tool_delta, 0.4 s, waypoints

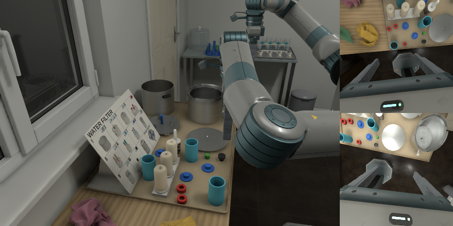R 342 388 1151, 0 100 0, 20 0 98, 128. L 172 454 742, 0 100 0, 20 0 98, 128. Base. Camera 790, -1 48 88, 100 3 0

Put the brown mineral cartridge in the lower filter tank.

R499496498500500500500 L499496500500500500500 B508481498
